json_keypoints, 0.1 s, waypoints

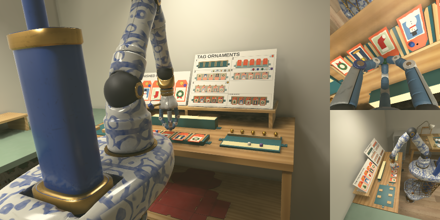R 452 67 903, 0 -1 -100, 87 50 0, 9, tips 0 -12 146, 11 6 146, -11 6 146. Base. Camera -490 -428 1248, 85 47 -24, 46 -88 -9
{"arm": {"points": [451.9, 67.9, 1023.2, 439.5, 59.9, 903.2, 464.1, 74.2, 903.1], "thumb": [0.0, -12.0, 146.3], "index": [10.8, 6.0, 146.3], "middle": [-10.8, 6.1, 146.5]}, "base": [0.0, 0.0, 0.000]}

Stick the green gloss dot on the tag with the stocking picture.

{"arm": {"points": [452.8, 67.5, 1002.2, 444.1, 61.7, 882.2, 461.4, 71.8, 882.2], "thumb": [0.0, -7.3, 144.3], "index": [3.9, 2.7, 142.5], "middle": [-3.5, 2.2, 143.0]}, "base": [0.8, -0.7, 0.000]}
